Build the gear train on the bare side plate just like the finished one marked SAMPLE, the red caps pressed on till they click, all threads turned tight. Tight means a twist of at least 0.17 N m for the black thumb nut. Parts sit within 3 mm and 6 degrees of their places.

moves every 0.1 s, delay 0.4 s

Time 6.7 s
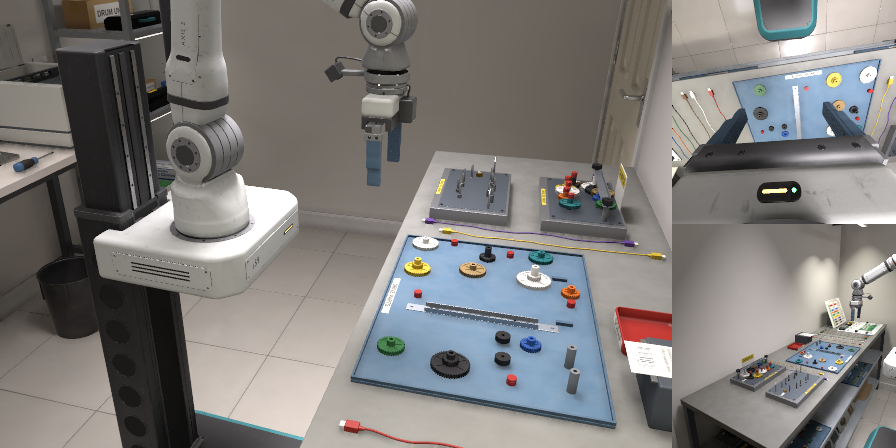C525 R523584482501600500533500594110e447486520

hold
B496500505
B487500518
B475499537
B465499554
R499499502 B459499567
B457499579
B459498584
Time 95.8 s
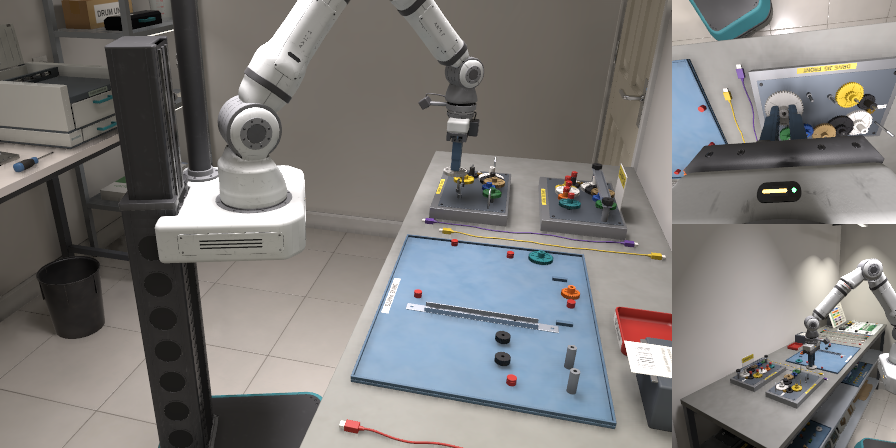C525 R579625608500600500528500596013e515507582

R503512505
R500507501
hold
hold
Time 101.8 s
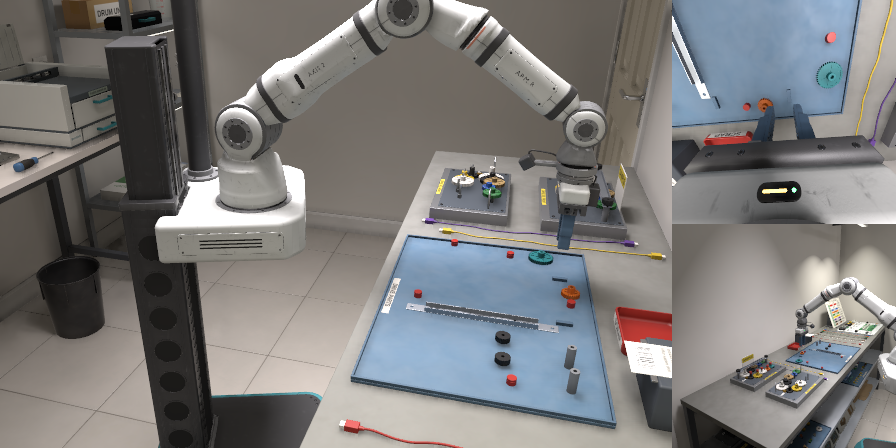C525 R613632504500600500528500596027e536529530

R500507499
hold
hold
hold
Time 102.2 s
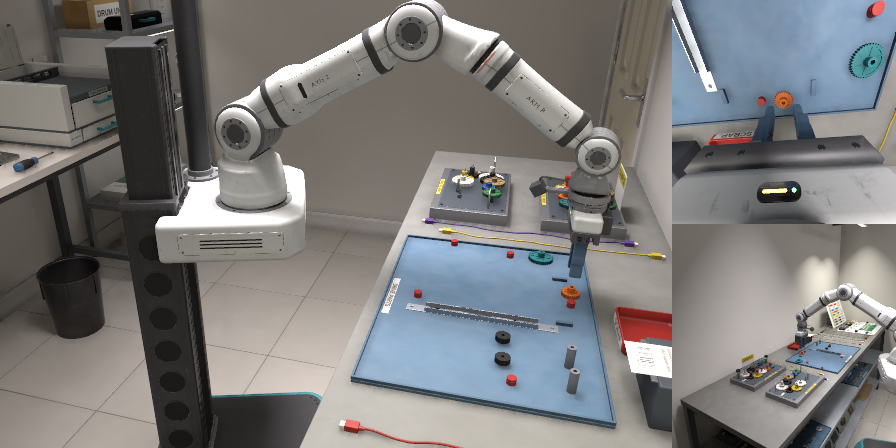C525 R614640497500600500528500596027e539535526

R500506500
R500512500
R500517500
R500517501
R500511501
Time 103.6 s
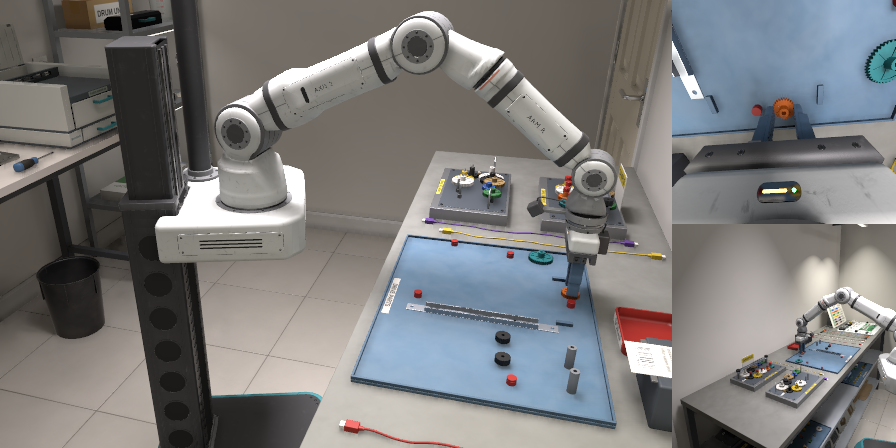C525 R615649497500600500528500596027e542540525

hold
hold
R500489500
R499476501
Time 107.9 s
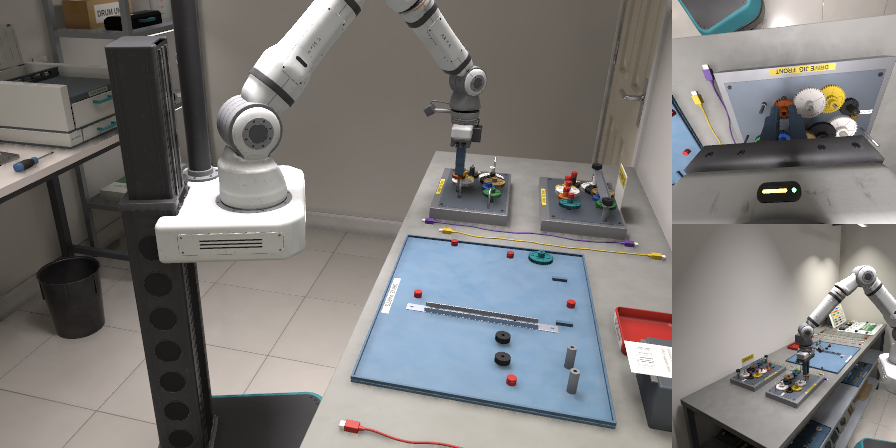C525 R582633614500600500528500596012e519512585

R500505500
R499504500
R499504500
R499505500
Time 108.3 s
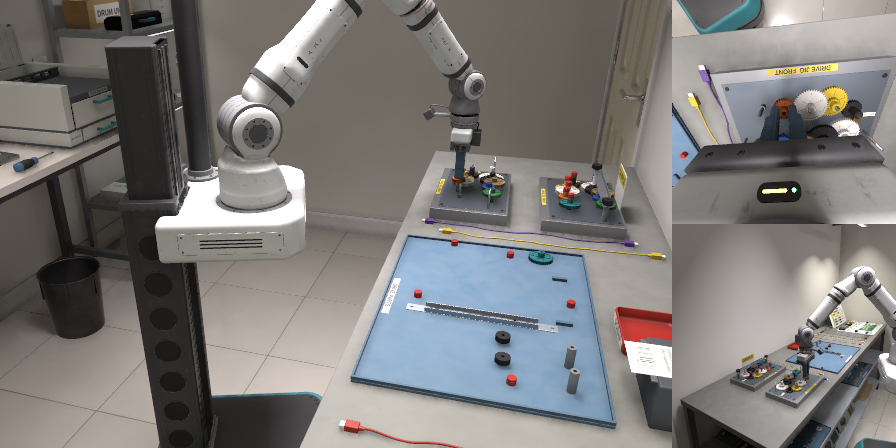C525 R582636614500600500528500596012e520513585

R499506500
R499505500
R499505500
R499505500
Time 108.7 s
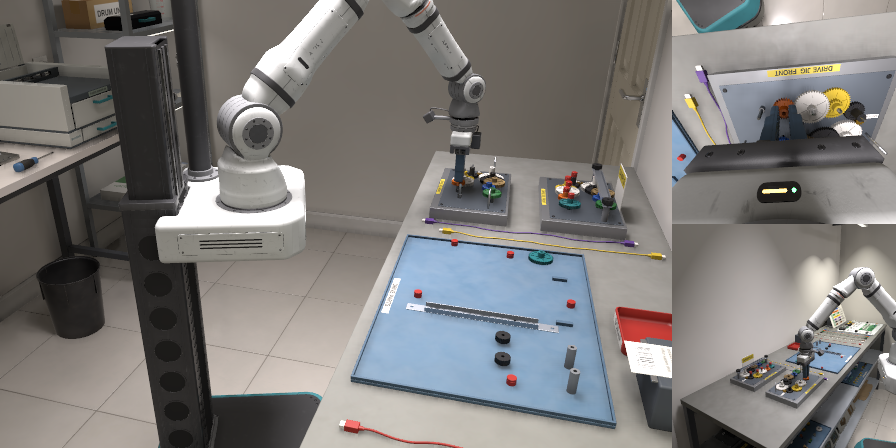C525 R582638614500600500528500596012e521514586

hold
hold
hold
R499500500500500500514
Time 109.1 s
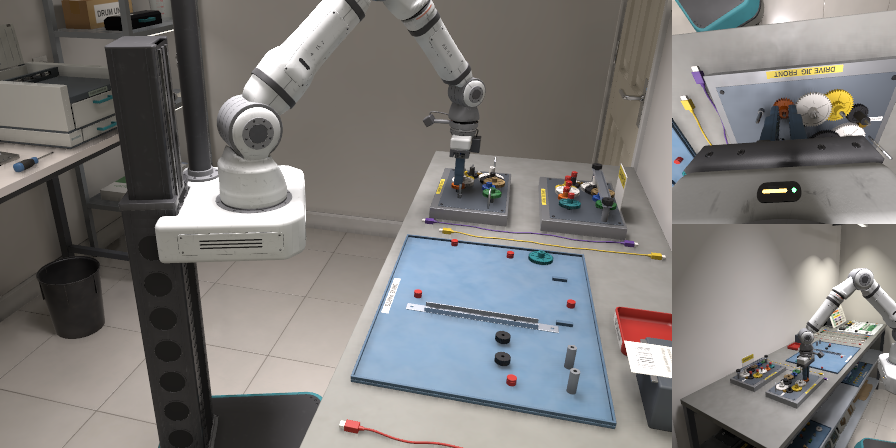C525 R582640614500600500528500596012e522515586

hold
hold
hold
hold
hold
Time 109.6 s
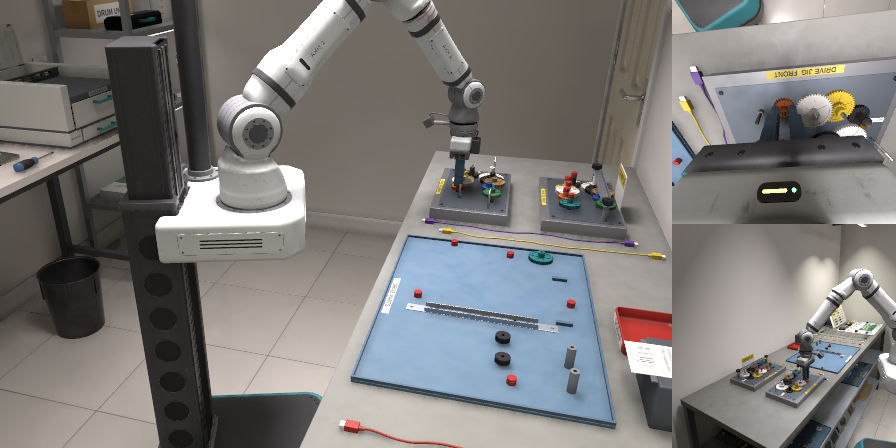C525 R582640614500600500528500596019e522515586

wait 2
R501488500
R502477497
R505472484
R510475470
R515484458
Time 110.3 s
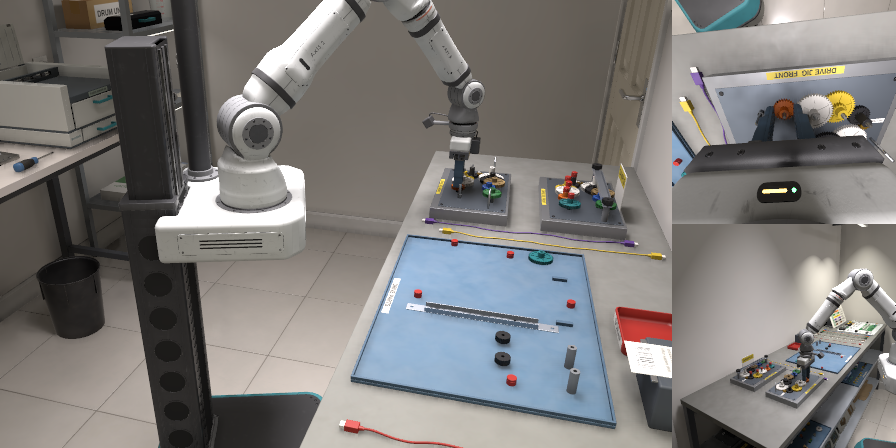C525 R582640614500600500528500596026e522514586

R518494451
R519500448
R519501447
R518500448
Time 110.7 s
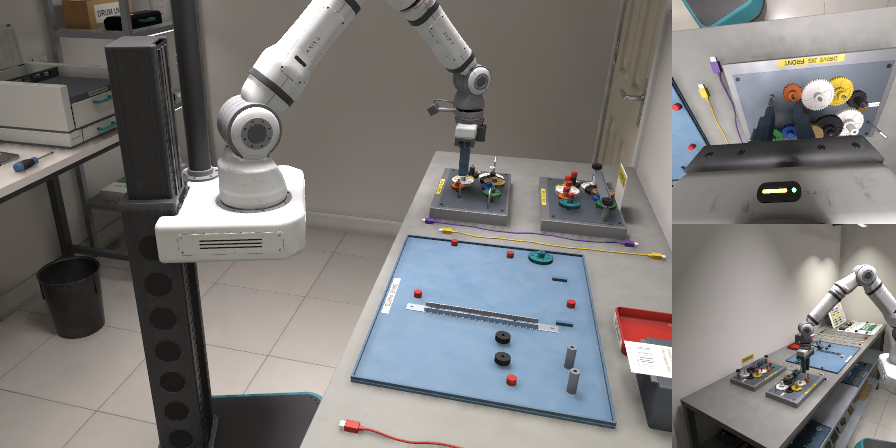C525 R585629605500600500528500596026e519509578

R519500448
R519500448
R519501448500500500500
R518502448
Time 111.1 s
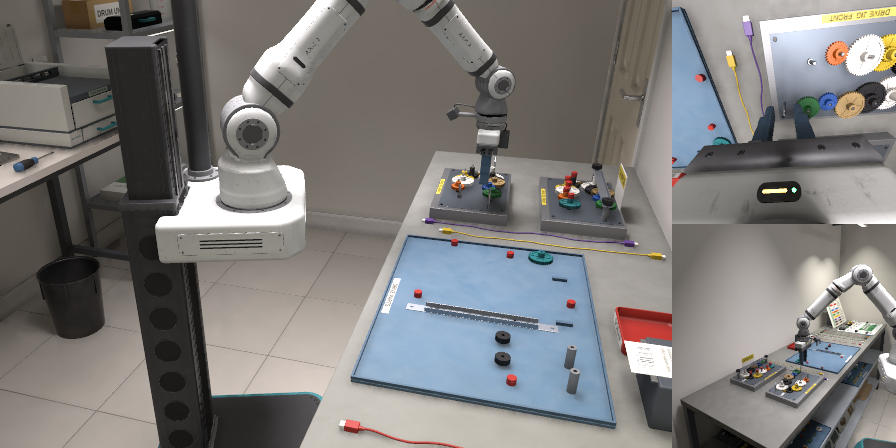C525 R593628582500600500528500596026e523511567

R518504448
R518509449
R517514453
R514519464
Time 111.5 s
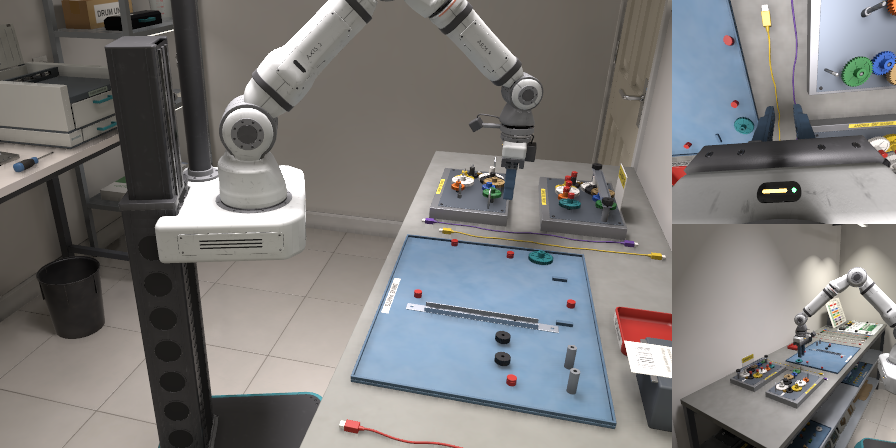C525 R602629559500600501528500596026e528514556

R509522475
R505519487
R502514495
R500507499
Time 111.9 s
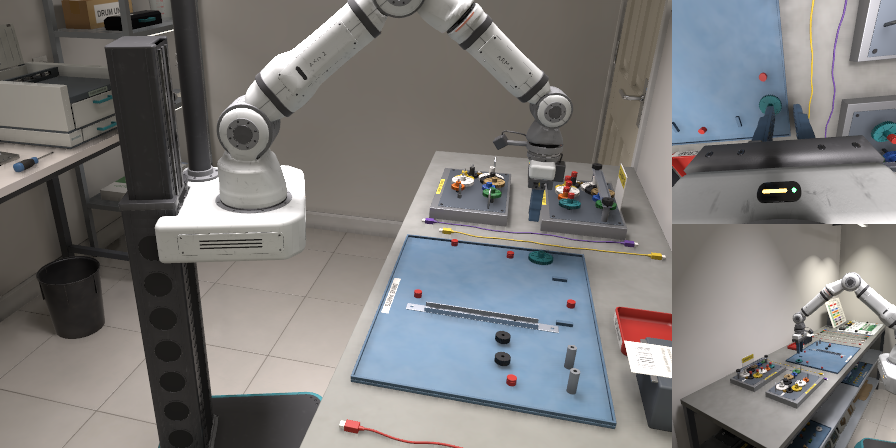C525 R609633538500600500528500596026e535522546

hold
hold
hold
hold
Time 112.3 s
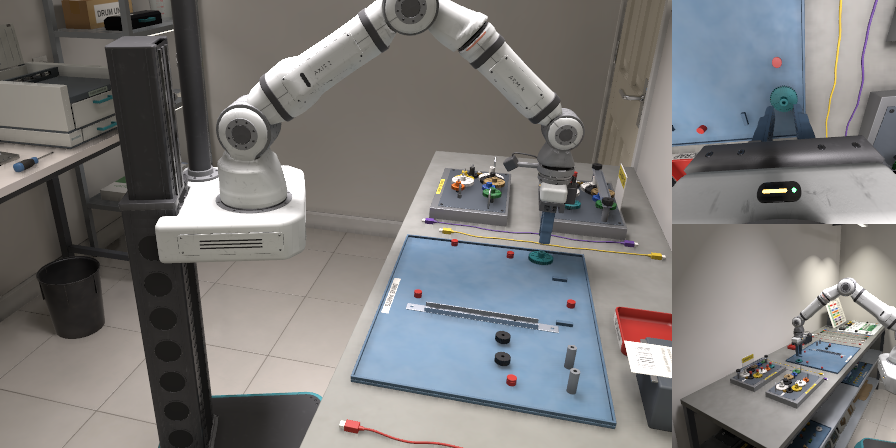C525 R611641533500600500528500596026e538527544

R500506500
R499513500
R499517500
R500516500
R500511500
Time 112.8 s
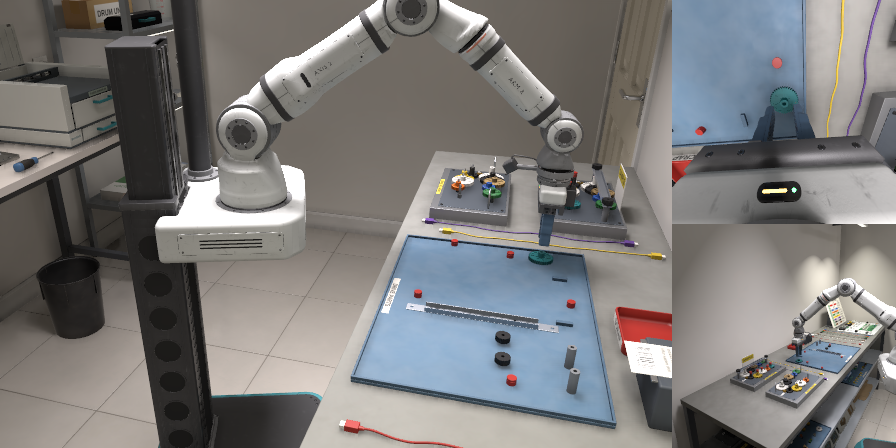C525 R612642533500600500528500596026e538527544

R500506500
hold
hold
R500500500500500500473
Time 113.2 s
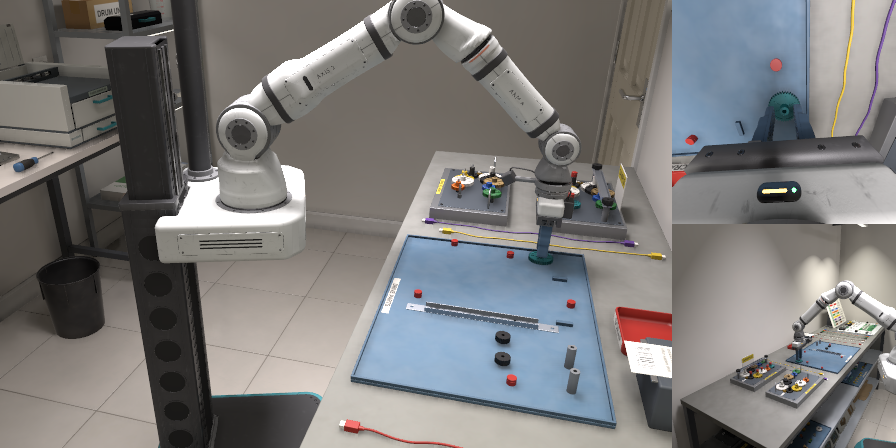C525 R612648533500600500528500596026e541530544

hold
hold
hold
hold
hold
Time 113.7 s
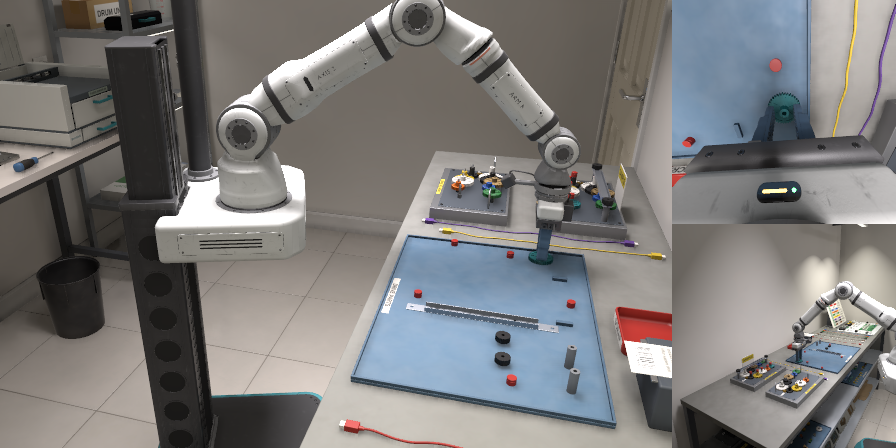C525 R612649533500600500528500596020e541531544

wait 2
R499488500
R499476501
R498463505
R496457511
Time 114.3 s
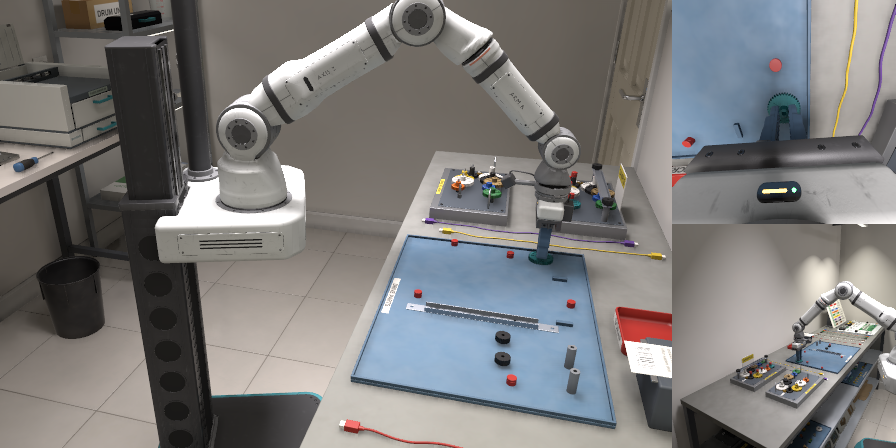C525 R612649533500600500528500596012e541531544

R490461524
R484470536
R481482544
R480490548
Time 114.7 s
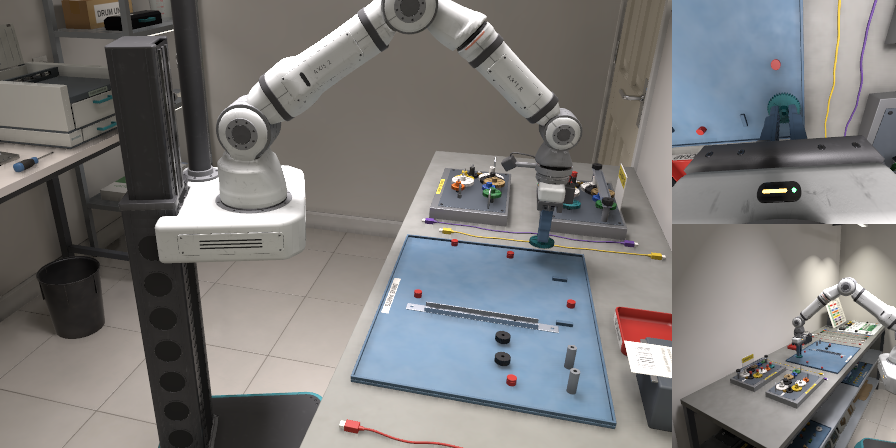C525 R611635535500600500528500596012e535523546

R480496549
R479499549
R479500549
R479499549
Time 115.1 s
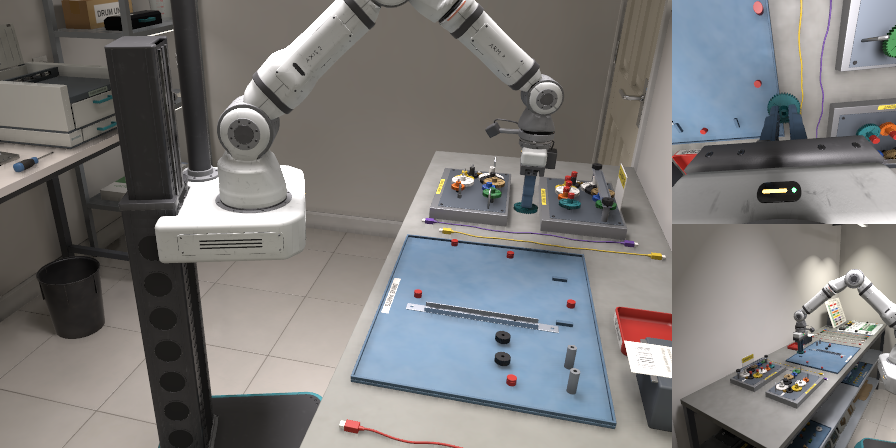C525 R603626553500600500528500596012e527513555

R479499549
R479500549
R479500549
R480501547
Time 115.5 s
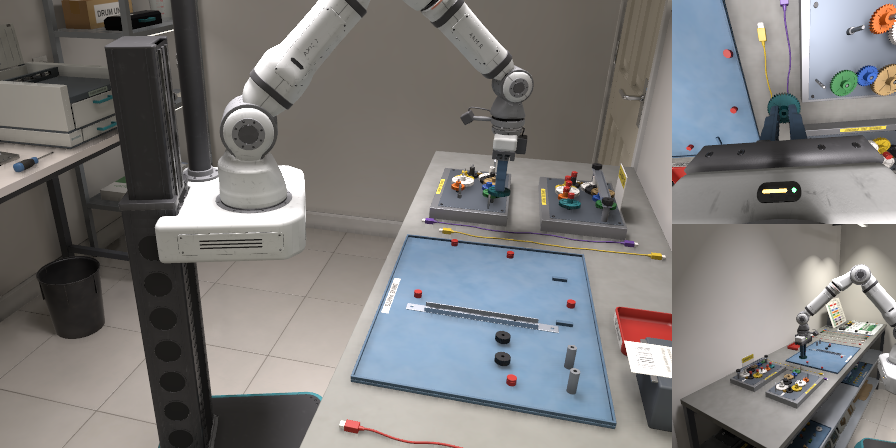C525 R594626575500600500528500596012e522509565

R484505538
R489511527
R494514514
R497512505500500500500
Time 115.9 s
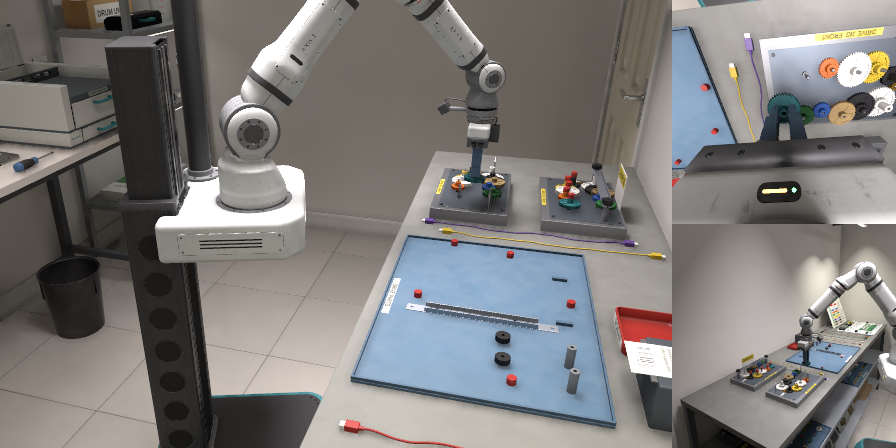C525 R584626596500600500528500596012e517507575

R499507501
hold
hold
hold
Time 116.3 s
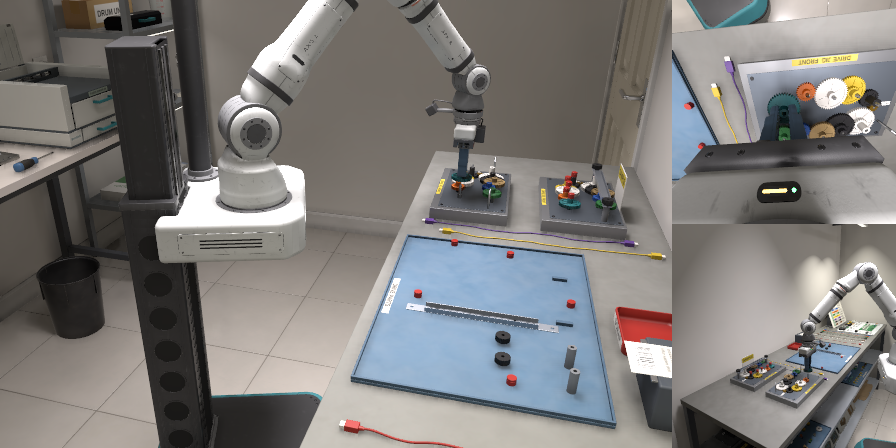C525 R581631604500600500528500596012e518509579

R500500500
R500502500
R500503500
R500504500
R500505500
R500505500
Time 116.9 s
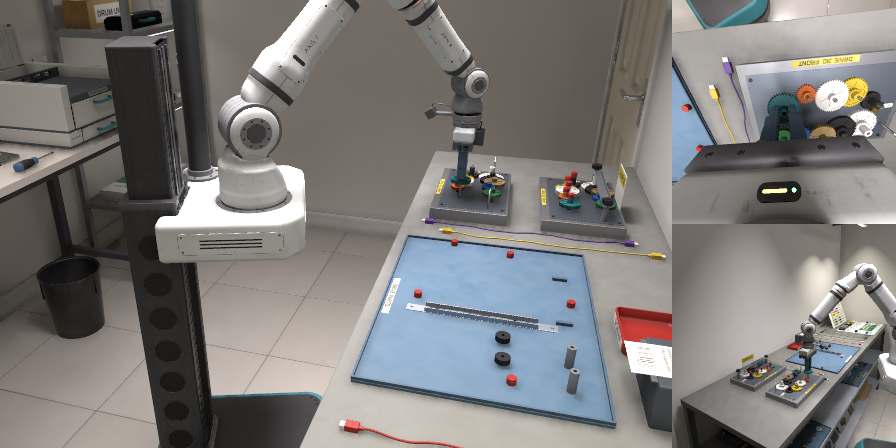C525 R581632604500600500528500596012e518509580

R500505500
R499504500
R499504500
R500504500
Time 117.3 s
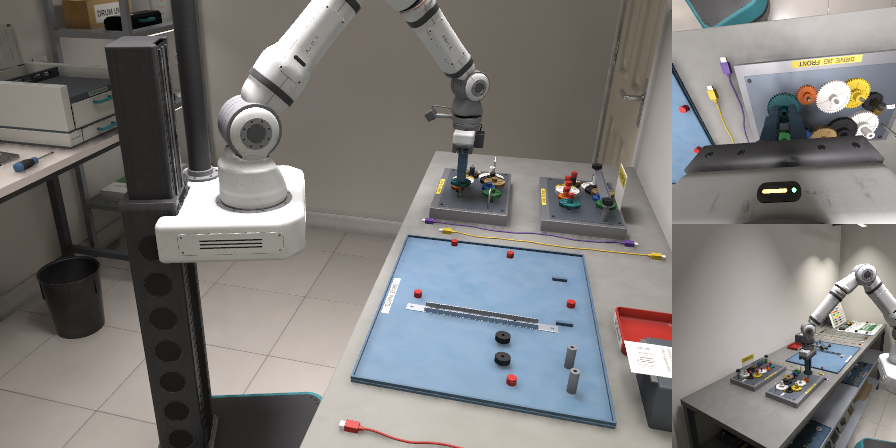C525 R581634604500600500528500596012e519510580

R500505500
R500505500
R500505500
R500505500
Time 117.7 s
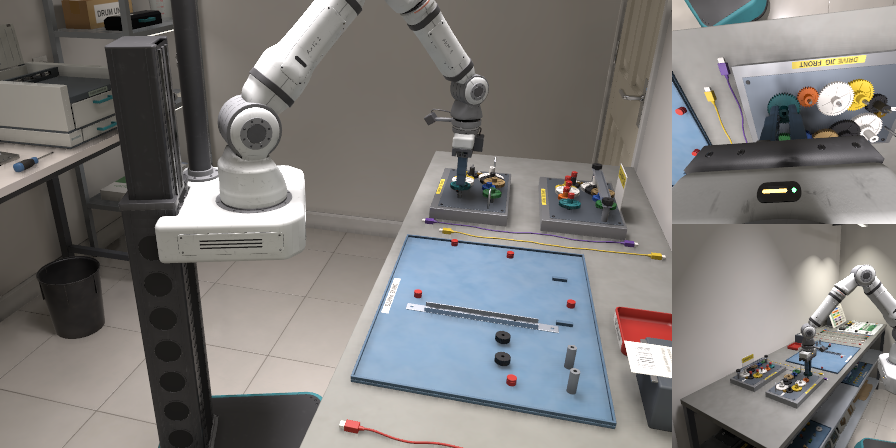C525 R581636604500600500528500596012e520511580

R500505500
R500504500
R500503500
hold
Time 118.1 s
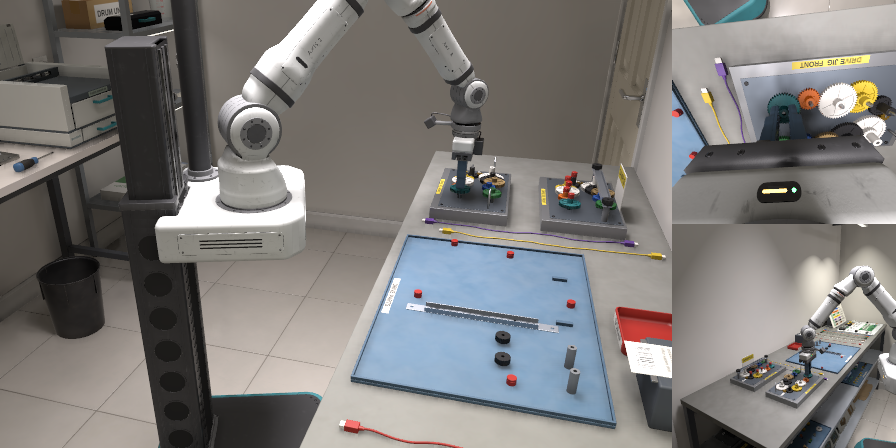C525 R581638604500600500528500596012e521512581

hold
hold
R500500500500500500515
R500499500
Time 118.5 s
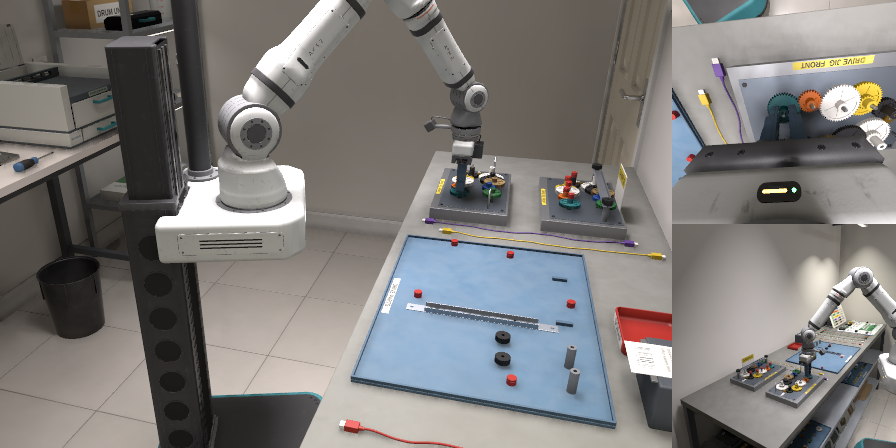C525 R581640604500600500528500596012e522513581

hold
hold
hold
hold
hold
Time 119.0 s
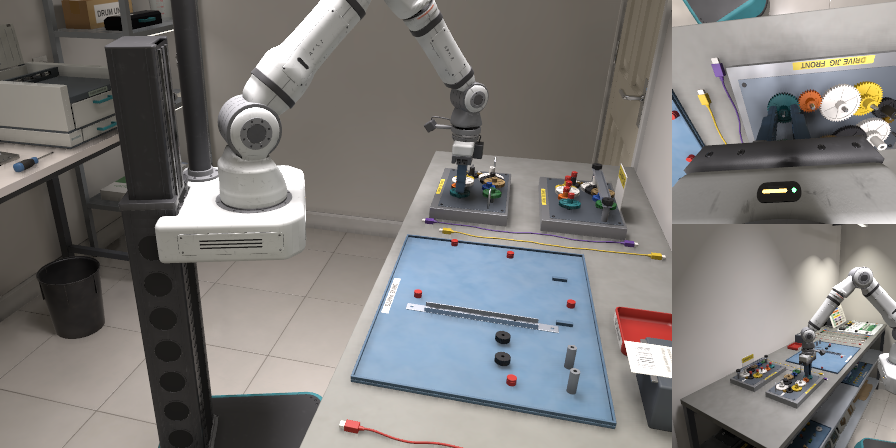C525 R581640604500600500528500596027e522513581

hold
R499489499
R500478497
R503473485
R507475471
R509484458
R510494450
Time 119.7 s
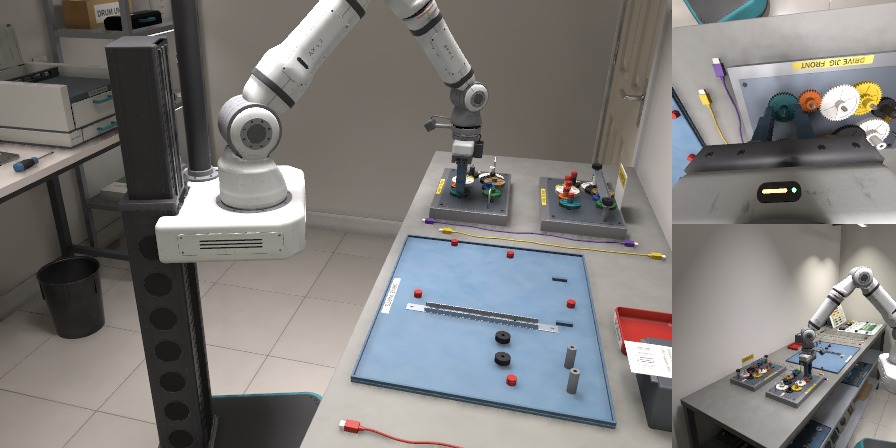C525 R581637603500600500528500596027e520511580

R511499447
R512500447
R512500448
R511501448
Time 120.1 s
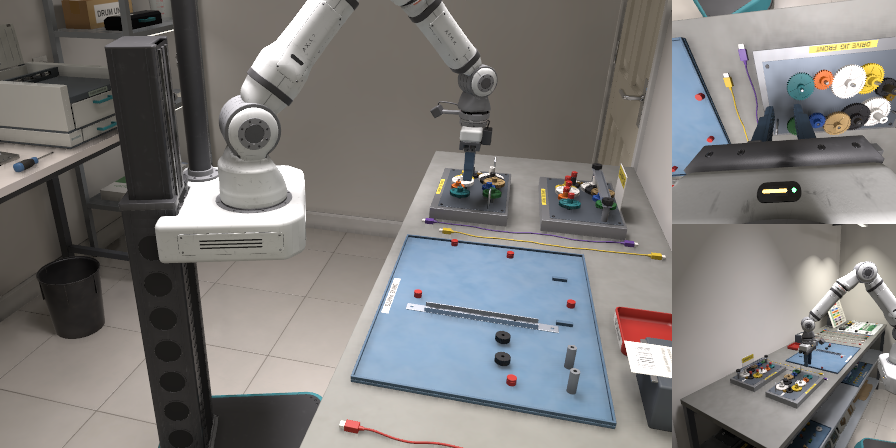C525 R584628589500600500528500596027e518507571

R511504448
R511507448
R511511450500500500500
R510517454
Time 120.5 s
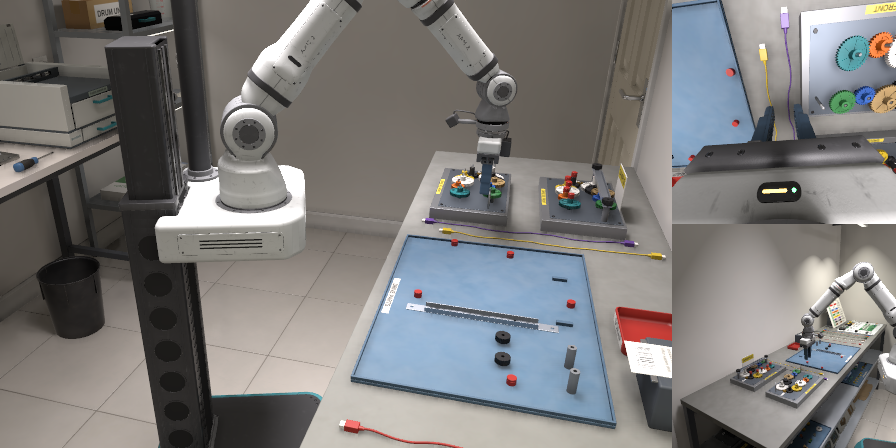C525 R590628566500600500528500596027e521508560

R508522466
R504525480
R501521491
R500515497
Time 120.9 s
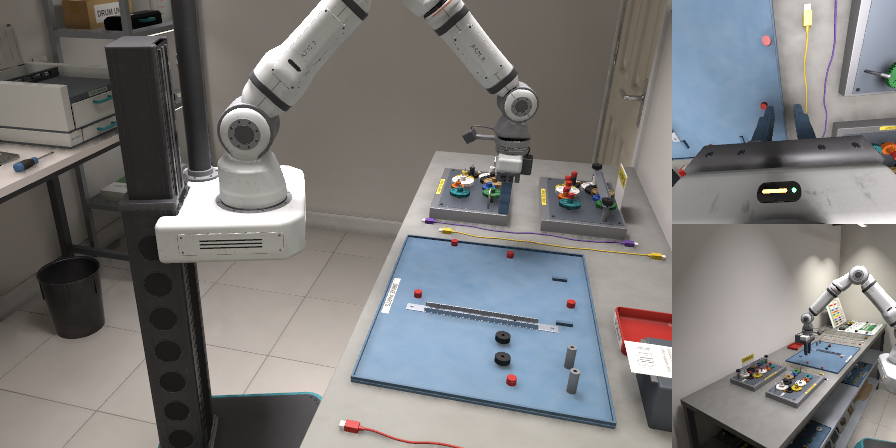C525 R595632544500600501528499596027e526513549

R500507500
hold
hold
hold
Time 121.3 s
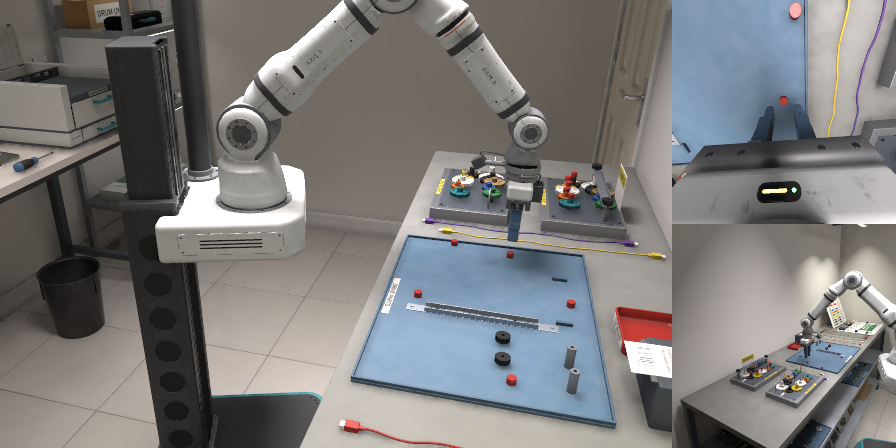C525 R596642536500600500528500596027e531518545

R500506500
R500513500
R500517500
R500517500
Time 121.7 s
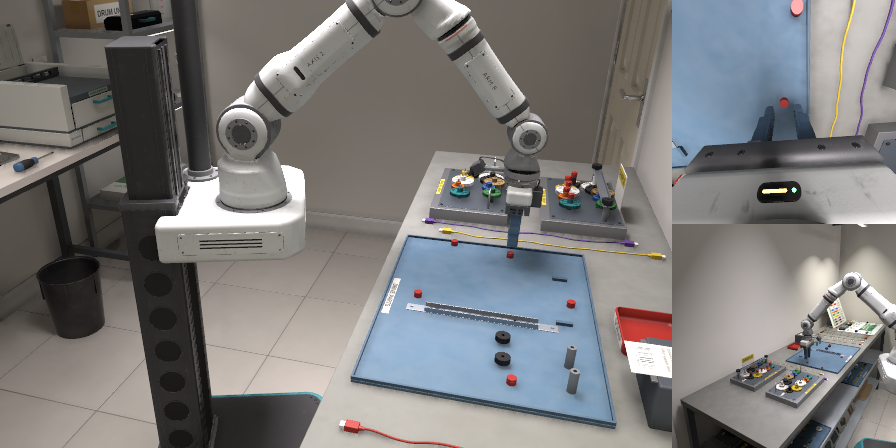C525 R596643536500600500528500596027e531518546

R500512500
R500506500
hold
hold
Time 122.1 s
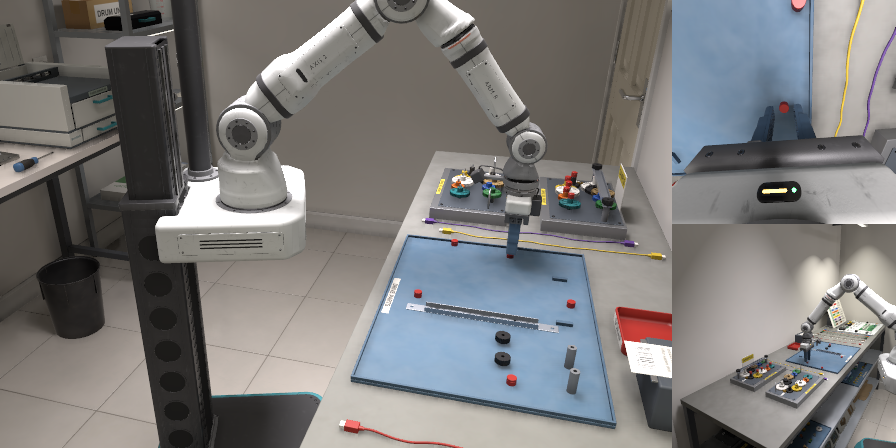C525 R596649536500600500528500596027e535522545

R500500500500500500472
hold
hold
hold
hold
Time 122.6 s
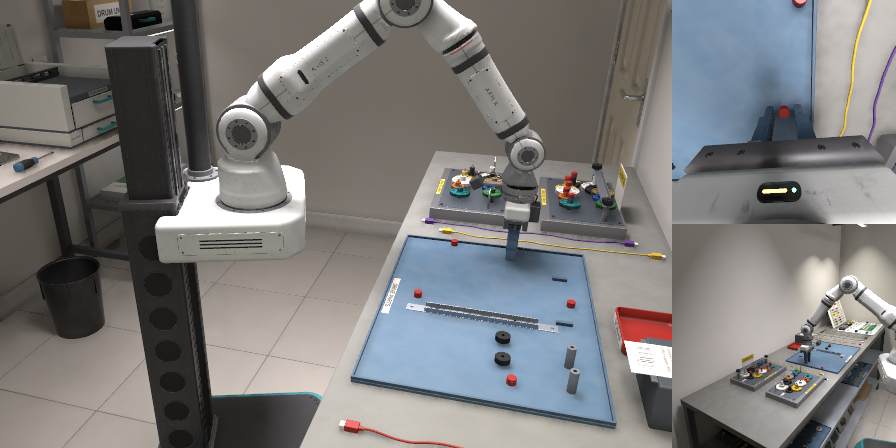C525 R596651536500600500528500596027e535523545

hold
hold
hold
R500488500
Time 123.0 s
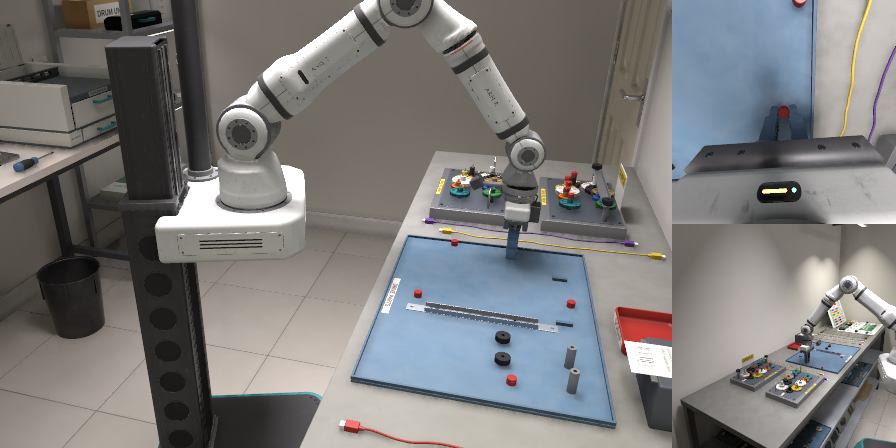C525 R596651536500600500528500596014e535523545

R500475501
R499462505
R499457513
R500461528
R500470541
R501482550
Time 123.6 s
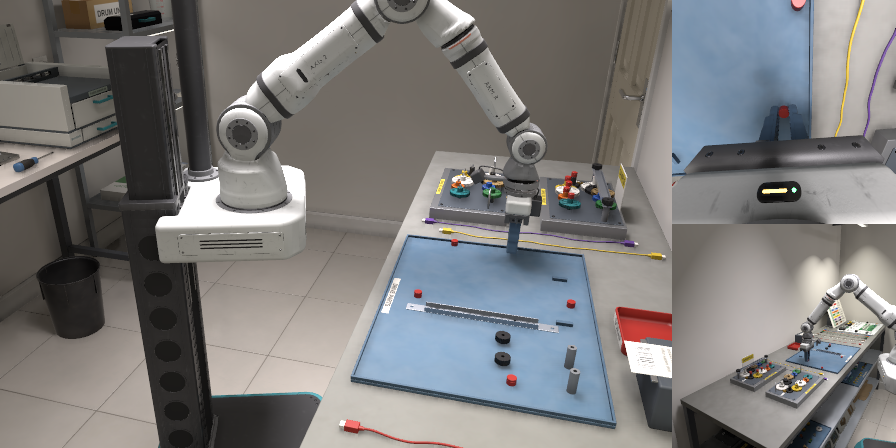C525 R596644536500600500528500596014e531518546

R501491554
R500497555
R500499555
R500500555
